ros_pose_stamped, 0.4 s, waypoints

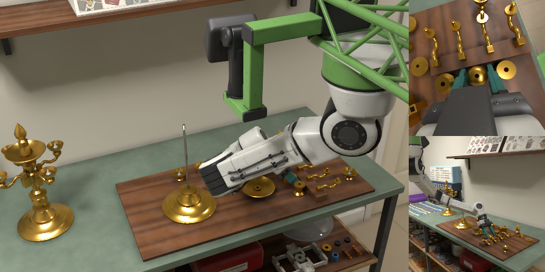R 781 -156 39, -4 -61 -79, -100 7 0, 47. Base. Camera -322 543 1035, 79 -28 -54, -36 -93 -4
pose: {position: {x: 0.7810, y: -0.1557, z: 0.0388}, orientation: {x: 0.647, y: -0.691, z: 0.221, w: 0.236}}
gripper: {position: 0.0471}
base: {forward: 0.0000, left: 0.0000, turn_left: 0.000}

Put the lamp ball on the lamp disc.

pose: {position: {x: 0.7811, y: -0.1541, z: 0.0524}, orientation: {x: 0.650, y: -0.688, z: 0.221, w: 0.236}}
gripper: {position: 0.0373}
base: {forward: -0.0001, left: 0.0000, turn_left: 0.000}
